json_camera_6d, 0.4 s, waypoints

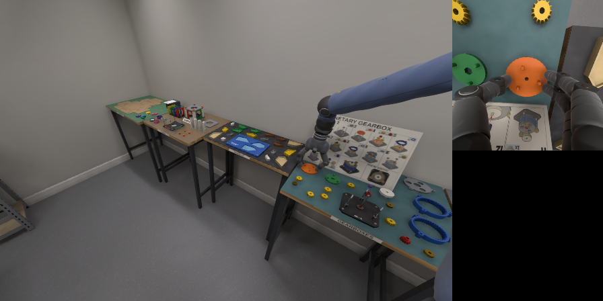R 474 84 913, 0 83 55, -78 -34 52, 61, tips 0 -42 177, 15 42 178, -15 41 178. Base. Camera 613, 0 -83 -56
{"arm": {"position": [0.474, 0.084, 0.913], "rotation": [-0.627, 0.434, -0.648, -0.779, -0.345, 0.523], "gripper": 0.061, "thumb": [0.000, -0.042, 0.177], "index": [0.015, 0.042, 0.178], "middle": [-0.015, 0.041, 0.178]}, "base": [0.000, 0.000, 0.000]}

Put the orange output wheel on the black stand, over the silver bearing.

{"arm": {"position": [0.489, 0.080, 0.866], "rotation": [-0.640, 0.427, -0.639, -0.768, -0.352, 0.534], "gripper": 0.046, "thumb": [0.000, -0.012, 0.168], "index": [0.015, 0.018, 0.172], "middle": [-0.015, 0.019, 0.173]}, "base": [0.000, 0.000, 0.000]}
